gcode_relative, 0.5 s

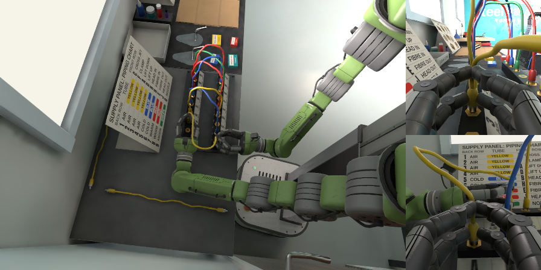R 409 0 874, 98 16 8, 16 -99 0, 0, tips 19 -2 145, 18 6 148, -18 11 146, -18 -11 146. L 547 -57 877, 17 -98 7, -98 -17 -4, 0, tips 19 3 146, 18 -7 147, -18 -12 145, -18 11 145. Base. Camera 404 370 1776, 7 -38 -92, -97 -25 3

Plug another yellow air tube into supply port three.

T1 G91 G1 X-0.3 Y0.3 Z3.3 A0.3 B-0.2 C-0.1 S0.0
T2 G91 G1 X-1.3 Y-0.7 Z3.5
